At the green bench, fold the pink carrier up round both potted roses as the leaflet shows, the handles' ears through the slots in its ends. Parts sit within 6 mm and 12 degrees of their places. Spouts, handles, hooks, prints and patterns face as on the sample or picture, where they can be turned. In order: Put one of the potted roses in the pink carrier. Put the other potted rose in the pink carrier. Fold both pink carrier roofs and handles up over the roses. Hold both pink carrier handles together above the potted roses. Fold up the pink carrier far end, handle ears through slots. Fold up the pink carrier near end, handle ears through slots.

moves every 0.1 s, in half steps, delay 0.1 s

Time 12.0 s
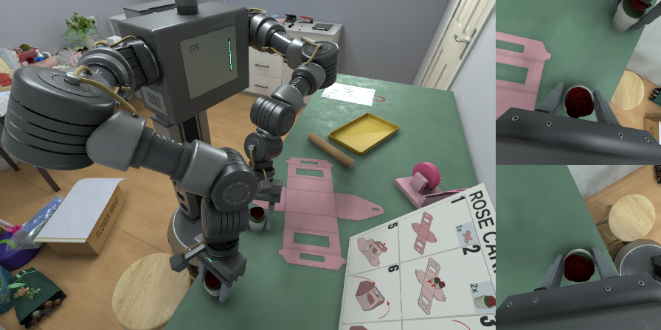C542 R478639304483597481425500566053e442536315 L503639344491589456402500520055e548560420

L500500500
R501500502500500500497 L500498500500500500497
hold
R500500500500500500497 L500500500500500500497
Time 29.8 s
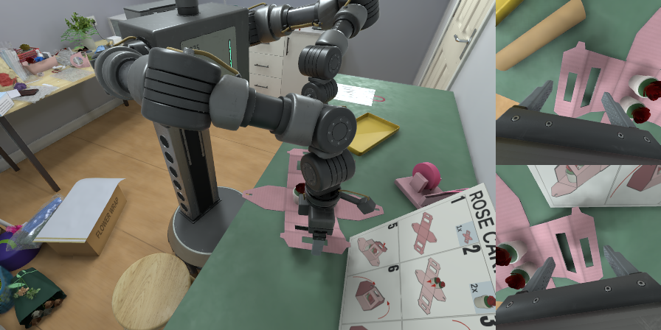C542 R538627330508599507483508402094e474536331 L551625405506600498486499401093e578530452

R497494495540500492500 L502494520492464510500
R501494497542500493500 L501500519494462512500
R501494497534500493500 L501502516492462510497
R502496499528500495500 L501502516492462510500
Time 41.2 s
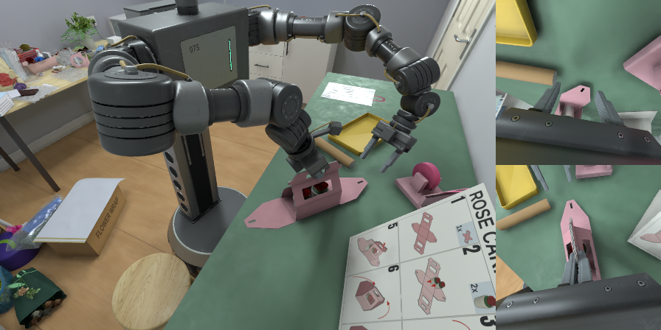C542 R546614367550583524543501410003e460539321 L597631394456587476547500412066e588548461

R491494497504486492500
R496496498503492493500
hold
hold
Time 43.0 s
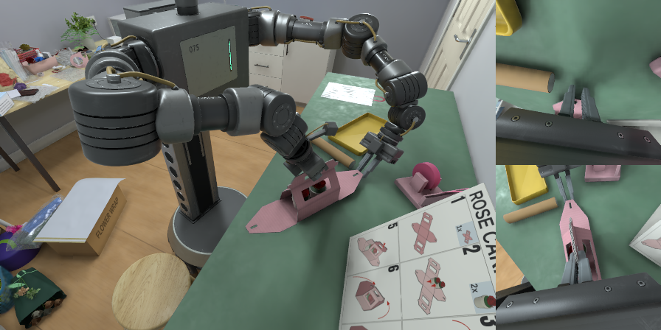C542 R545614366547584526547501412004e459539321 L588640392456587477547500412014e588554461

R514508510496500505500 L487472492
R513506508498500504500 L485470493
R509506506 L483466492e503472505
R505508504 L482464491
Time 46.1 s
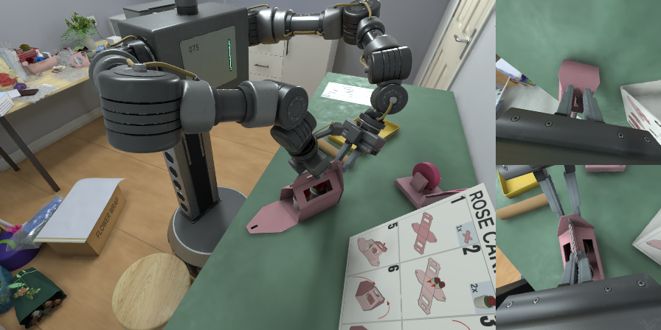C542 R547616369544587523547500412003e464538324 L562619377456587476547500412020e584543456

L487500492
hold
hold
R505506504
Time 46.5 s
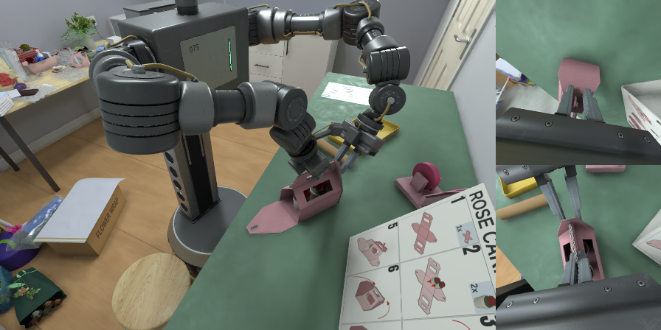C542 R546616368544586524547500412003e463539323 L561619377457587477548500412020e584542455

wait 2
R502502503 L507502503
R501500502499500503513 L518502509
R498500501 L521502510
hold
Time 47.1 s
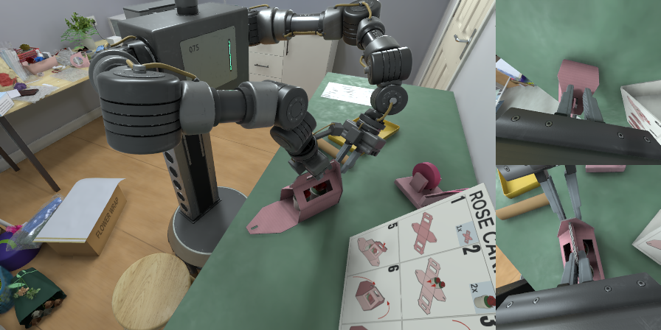C542 R546616368544587524547500412016e464538324 L564619378456587476547500412020e585543457

hold
R496498498 L498496501
R487496492 L500484500
R473492485 L500468500
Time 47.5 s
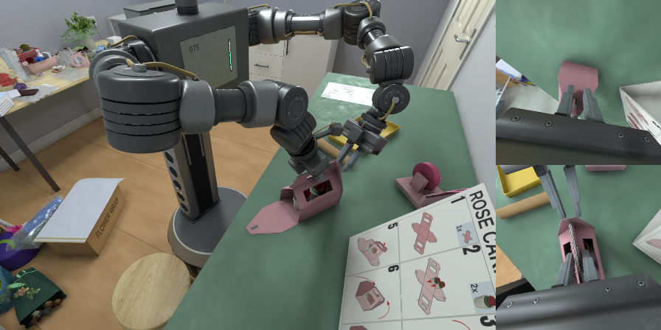C542 R545616368543587524547500412016e463538323 L564618378456586476547500412020e585542457

R451486475500500500503 L498446497e492458503
R434484468 L489434495e489454498
R429488464 L466448482e485466489
R432498464 L446476471500500500496
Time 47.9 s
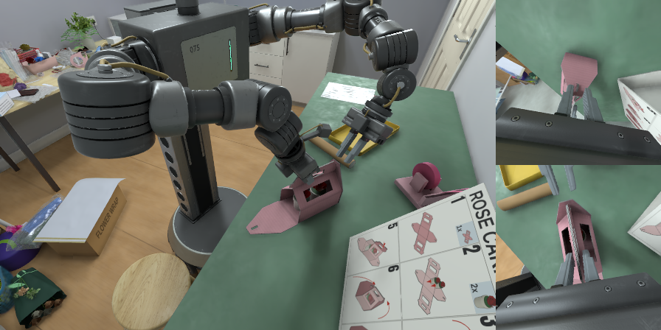C542 R534613362544587523547500412019e451536318 L562607377456586476548500412020e583534457

R441508468 L446510471
R448514470 L460528477500500500494
R453520474 L475538485500500500496
R451524475e449510486 L483534492500500500495
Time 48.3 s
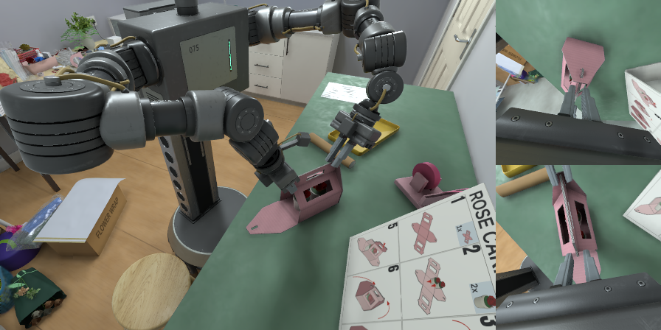C542 R523616356544587524547500412019e439539314 L553611372456587476547500412012e581538452

R451524475 L491520497
R451524475 L496508498500500500497
R451526475
R451526475
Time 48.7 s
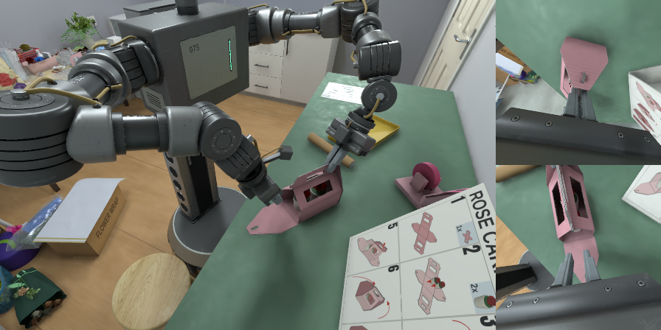C542 R514621351543587524547500412019e429542312 L552614371456587477547500412004e580539451

R451526475
R453524474
R454524476
R451526475 L501500502498500501500
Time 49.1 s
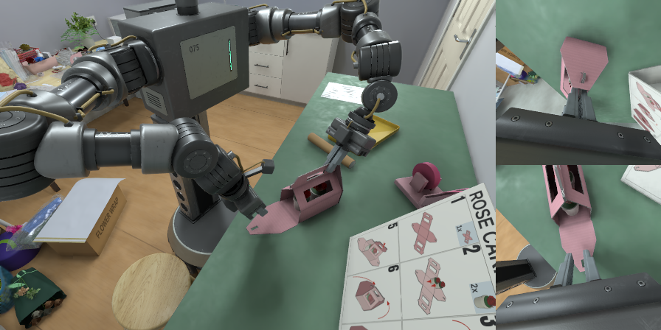C542 R503626345543587524547500412019e419546310 L552614371456587477547500412004e580539451

R451526475 L505498504496500505500
R454524476 L511496505494500509500
R462520480 L513496508494500512500
R470516484 L513496508494500512500
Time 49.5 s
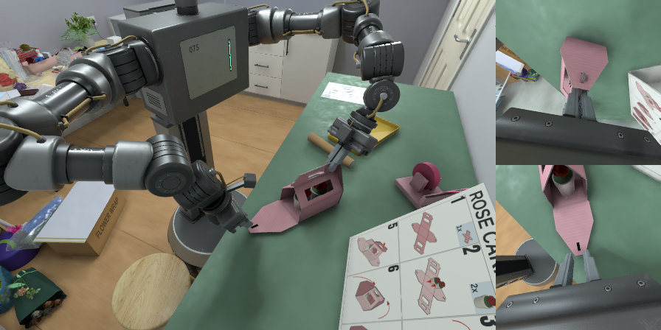C542 R496631341543587524547500412019e409549310 L554613372452584474547500412004e583541454

R482510491 L509496506496500508500
R491504497 L504498502498500504500
hold
R499500498
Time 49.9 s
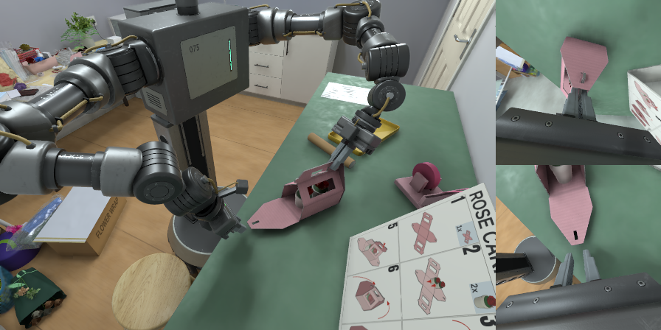C542 R493632340543587524547500412019e406550311 L555613373449581473547500412004e584542455

hold
R500500500
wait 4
L498498501
hold
hold
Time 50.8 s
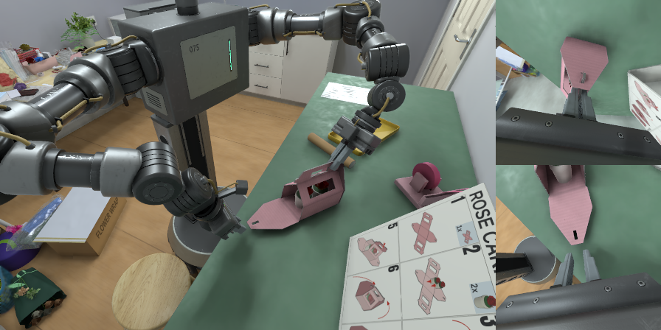C542 R493632340543587524547500412019e406550311 L555613373449581473547500412004e584542456

hold
R507512503e508500497
R512526504501500497497e519508499
R516534506
R517534508
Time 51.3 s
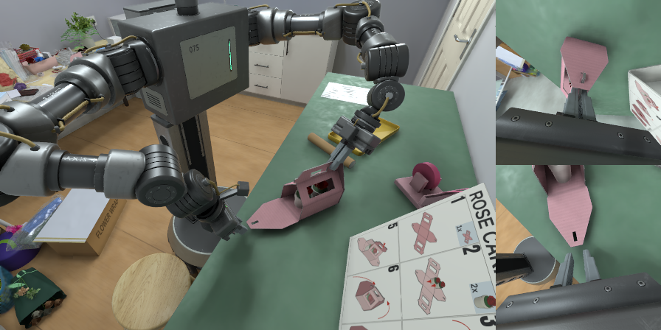C542 R495635340544587524547500412019e409552310 L554613373449581473547500412004e584543456

R517526510 L497498499500500500500
R516514509 L494500499502500496500
R513496508 L491502497504500492500
R509482506 L489504495505500489500
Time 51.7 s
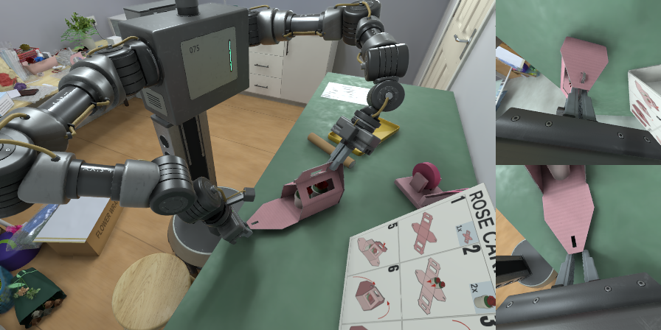C542 R498640342544586524547500412016e413554310 L554613373450583474547500412004e583541454

R509472506 L487504495504500492500
R512468506 L489502495501500494500
R515466507500500500497 L493500497501500497500
R518464509
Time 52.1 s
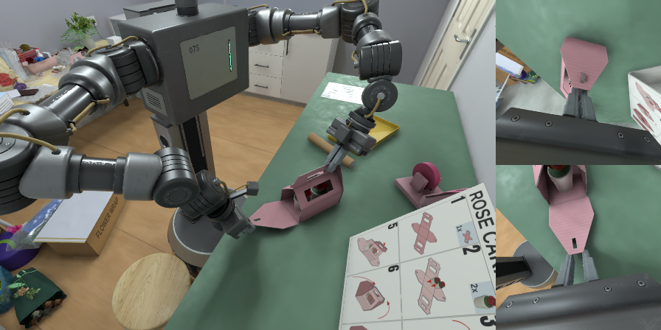C542 R500634343544586524547500412016e414551310 L552614372456587476547500412004e581539451

R523460513
R531458517
R538458520500500500503
R542462522500500500506
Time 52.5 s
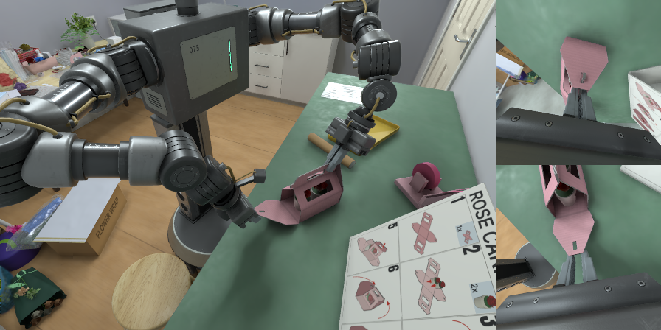C542 R505626346544586524547500412013e419546310 L552614371456587477547500412004e581539451

R546466524
R547472526
R547480526e557476509
R547486526e558482511
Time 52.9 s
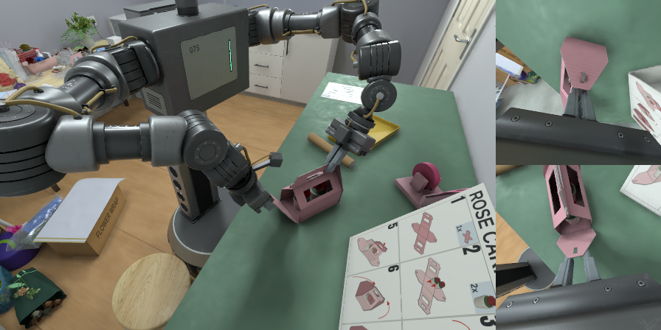C542 R514620350544586524547500412019e429542312 L552614371456587476547500412004e581540451

R542492522
R532498519
R525498512
R518500509
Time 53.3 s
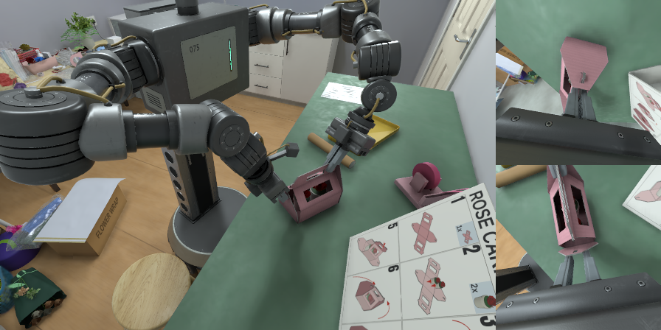C542 R522619355544586524547500412019e437541313 L552614371456587476547500412004e581540451

R516500509
R513500508
R513500508
R513500508
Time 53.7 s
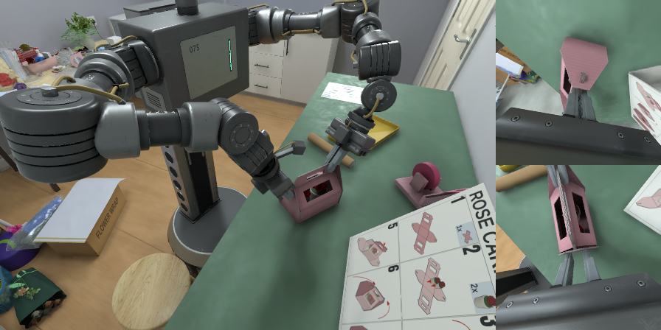C542 R524619356544586524547500412019e441541314 L552614371456587476547500412004e581540451

R509500506
hold
L497500499
hold
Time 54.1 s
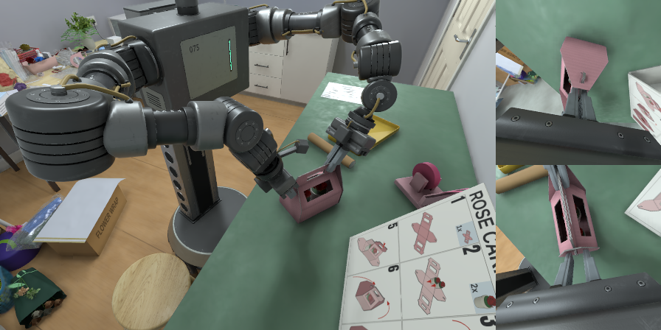C542 R526619357544587524547500412019e442541314 L552614372456587476548500412004e581540451

hold
R495498496 L500500500
R488498494 L500498500500500500514
R487500495
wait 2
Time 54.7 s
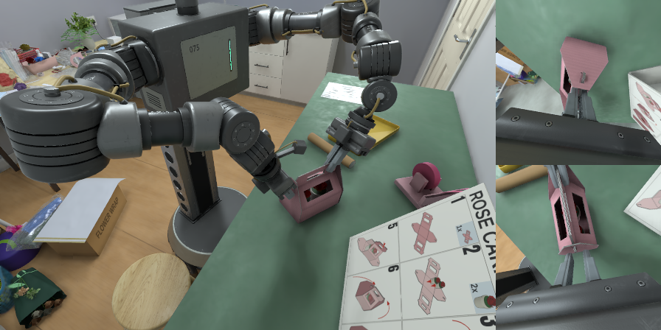C542 R524619356545586524547500412019e440541314 L552614371456587476548500412018e581539451

R500498500500500500507 L504498502500500500506
R491486494 L505486504
R480472489500500500520 L509468506500500500513
R463450482 L520446511
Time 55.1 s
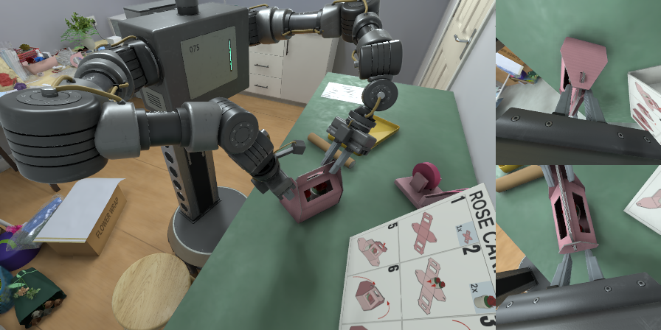C542 R523617355544586524547500412033e437539313 L553612372456587476548500412031e581538452

R452436477500500500514 L535434519500500500511
R447426473e428456501 L556436532
R447428473500500500506 L572446541500500500509
R458442478 L581456544
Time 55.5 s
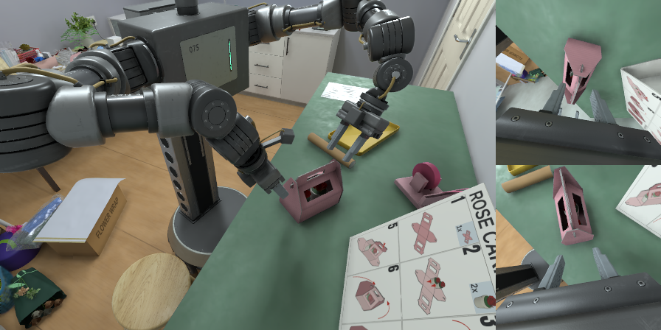C542 R514605350545586524547500412059e424532313 L561600376456587476548500412054e582530458

R470458484 L577462542500502500504
R484478491 L562472533
L542480522500500500500
L521490510
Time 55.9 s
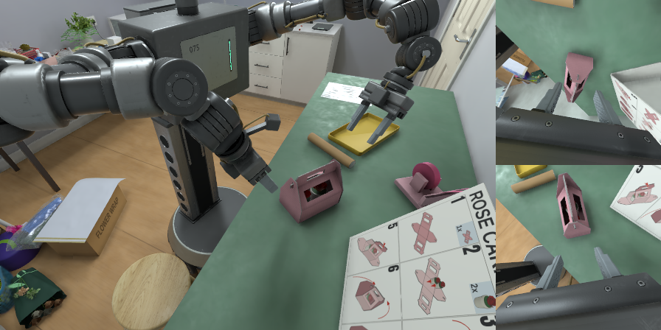C542 R508598348545586524547500412060e418530314 L575593384456587476547500412060e583525462

hold
L500500500
hold
hold
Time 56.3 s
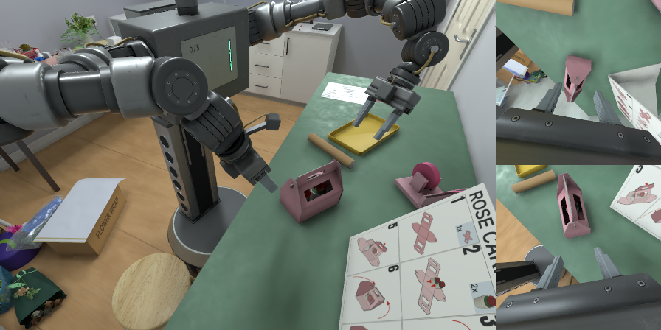C542 R509598348545586524547500412060e418530314 L577592385456587476548500412060e583525463

hold
hold
hold
hold
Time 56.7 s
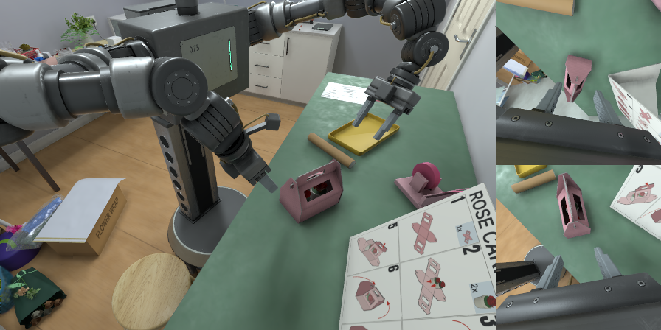C542 R509598348545586524547500412060e418530314 L577592385456587476548500412060e583525463

hold
hold
hold
hold
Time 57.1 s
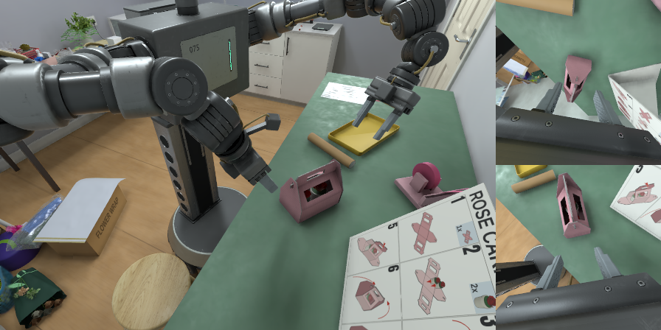C542 R509598348545586524547500412060e418530314 L577592385456587476548500412060e583525463

done
